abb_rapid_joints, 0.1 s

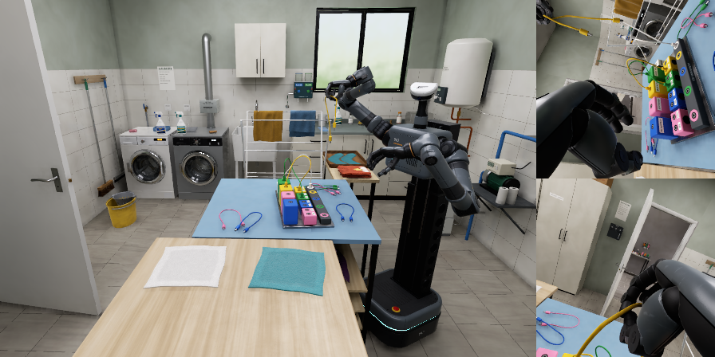R joints 124 88 -71 125 77 -98 97, 501 -197 571, 49 5 -87, 74 -54 39, 0, tips 15 42 106, 24 46 107, 6 45 64, -14 42 56. L joints 27 44 15 107 -92 84 110, 534 204 320, 63 -20 -75, -1 97 -26, 36, tips 17 -20 123, 26 -73 125, 6 -73 124, -15 -73 121. Torso joints 704. Base. Camera 1495 1133 736, -41 -85 -34, -90 44 0
T_ROB_R: MoveAbsJ [123.9,87.6,-70.7,125.1,76.7,-98.2,96.8], vmax, fine, tool0;
T_ROB_R: g_MoveTo 0.0;
T_ROB_R: Set_thumb [14.6,41.5,105.7];
T_ROB_R: Set_index [23.9,46.2,107.2];
T_ROB_R: Set_middle [5.6,45.1,63.7];
T_ROB_R: Set_ring [-13.5,42.5,56.4];
T_ROB_L: MoveAbsJ [26.8,43.6,14.7,107.3,-91.8,83.8,109.9], vmax, fine, tool0;
T_ROB_L: g_MoveTo 36.2;
T_ROB_L: Set_thumb [16.6,-20.4,123.3];
T_ROB_L: Set_index [25.9,-73.2,124.7];
T_ROB_L: Set_middle [5.6,-73.0,124.4];
T_ROB_L: Set_ring [-14.9,-73.0,121.3];
Set_torso [704.1];
Set_base [0.0,0.0,0.0];

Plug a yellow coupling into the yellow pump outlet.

T_ROB_R: Set_thumb [19.4,53.0,99.4];
T_ROB_R: Set_index [23.0,34.7,98.0];
T_ROB_R: Set_middle [5.6,45.2,63.6];
T_ROB_R: Set_ring [-13.3,41.8,57.1];
T_ROB_L: g_MoveTo 36.0;
T_ROB_L: Set_thumb [16.5,-20.5,123.3];
T_ROB_L: Set_index [25.8,-73.4,124.6];
T_ROB_L: Set_middle [5.6,-73.4,124.3];
T_ROB_L: Set_ring [-15.4,-72.8,121.4];
Set_base [-2.7,0.0,-1.6];
